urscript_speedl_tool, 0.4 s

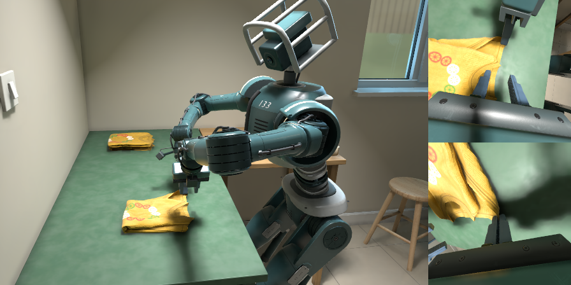R -90 592 1170, 8 92 -39, -17 40 90, 3. L -68 529 1056, -9 86 50, 98 0 19, 37. Base. Camera 616, 1 33 95, 100 -3 0

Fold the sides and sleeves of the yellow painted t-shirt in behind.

speedl(in_tool([0.000, 0.000, 0.000, 0.00, 0.00, 0.00]), a=5) # right
rq_move(247) # right
speedl(in_tool([0.014, -0.005, 0.082, 0.00, 0.00, 0.00]), a=5) # left
rq_move(164) # left
set_base([0.000, 0.000, 0.000])
